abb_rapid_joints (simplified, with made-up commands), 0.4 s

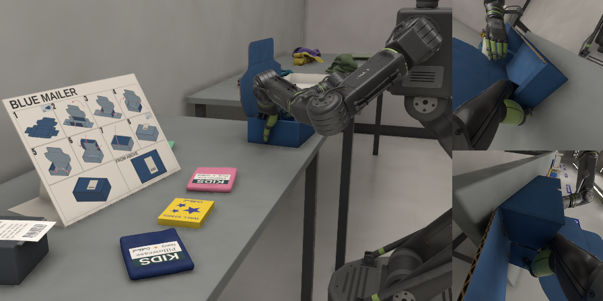R joints 14 50 -42 124 16 -32 -39, 468 -141 49, 87 -7 -49, 9 100 1, 0, tips 15 44 122, 21 56 121, 4 56 118, -12 73 122, -28 75 109. L joints 47 40 -54 100 77 -68 -55, 470 121 23, 24 5 -97, 8 99 7, 4, tips 15 -44 122, 21 -64 124, 4 -64 124, -13 -64 121, -27 -65 109. Torso joints 373. Base. Camera 55 1624 466, 33 -90 -30, -94 -34 -1
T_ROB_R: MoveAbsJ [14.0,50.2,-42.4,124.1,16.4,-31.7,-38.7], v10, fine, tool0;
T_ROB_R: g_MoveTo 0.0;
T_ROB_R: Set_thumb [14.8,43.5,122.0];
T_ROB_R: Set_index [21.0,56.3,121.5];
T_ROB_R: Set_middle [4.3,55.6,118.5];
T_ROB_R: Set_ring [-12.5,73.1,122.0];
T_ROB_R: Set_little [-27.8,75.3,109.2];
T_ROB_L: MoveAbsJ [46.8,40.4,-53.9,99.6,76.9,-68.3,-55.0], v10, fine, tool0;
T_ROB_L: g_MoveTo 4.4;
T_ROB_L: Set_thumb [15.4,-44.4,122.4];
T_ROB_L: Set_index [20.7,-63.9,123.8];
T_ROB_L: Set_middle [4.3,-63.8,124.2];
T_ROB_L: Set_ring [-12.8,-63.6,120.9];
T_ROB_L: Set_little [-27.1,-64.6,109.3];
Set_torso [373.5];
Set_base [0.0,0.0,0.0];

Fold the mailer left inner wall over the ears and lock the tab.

T_ROB_R: MoveAbsJ [13.7,50.0,-42.7,123.2,16.1,-31.2,-38.9], v20, fine, tool0;
T_ROB_R: Set_thumb [21.2,68.8,108.5];
T_ROB_R: Set_index [20.3,44.2,116.2];
T_ROB_R: Set_middle [4.7,45.6,113.3];
T_ROB_R: Set_ring [-12.5,73.0,122.0];
T_ROB_R: Set_little [-27.7,75.1,109.2];
T_ROB_L: MoveAbsJ [38.1,45.9,-51.4,108.7,70.1,-53.4,-59.8], v100, fine, tool0;
T_ROB_L: g_MoveTo 0.0;
T_ROB_L: Set_thumb [18.2,-64.9,112.5];
T_ROB_L: Set_index [20.5,-57.7,121.8];
T_ROB_L: Set_middle [4.6,-56.6,121.2];
T_ROB_L: Set_ring [-11.8,-58.6,119.9];
T_ROB_L: Set_little [-27.2,-64.5,109.4];
Set_base [0.1,0.0,0.0];
